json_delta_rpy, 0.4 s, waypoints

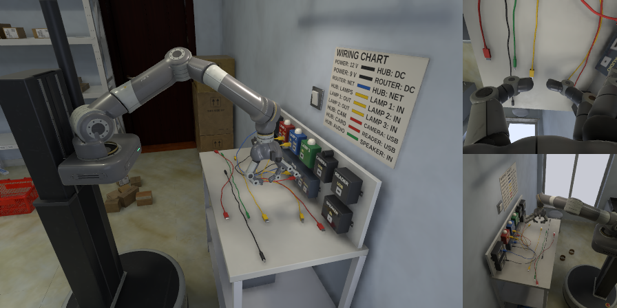R 673 -44 133, 6 -4 -100, 96 28 5, 23, tips 0 -24 158, 30 125 157, 0 22 160, -30 125 157. Camera 507 -860 671, 4 89 -45, 100 -4 -1

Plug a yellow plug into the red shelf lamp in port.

{"arm": {"position": {"x": 5.8, "y": -32.6, "z": -62.3}, "rotation": {"roll": 2.6, "pitch": 1.4, "yaw": -6.0}, "thumb": {"thumb_x": 0.0, "thumb_y": 0.1, "thumb_z": 0.0}, "index": {"index_x": 0.0, "index_y": -0.7, "index_z": -0.3}, "middle": {"middle_x": 0.0, "middle_y": 0.1, "middle_z": -0.1}, "ring": {"ring_x": 0.0, "ring_y": 0.5, "ring_z": -0.5}}}
